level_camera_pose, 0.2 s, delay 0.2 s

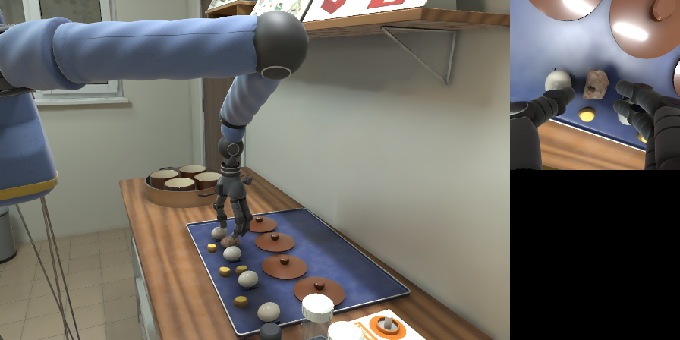R -69 529 1101, 0 100 0, 65 0 -76, 56, tips 0 -40 176, 15 39 178, -15 39 178. Base. Camera 599, 0 29 96, 100 -2 0
R483632525500600500565500424056t500500500i500500500m500500500 B500500500

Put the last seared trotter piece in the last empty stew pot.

R483639525500600500578500438056t500499500
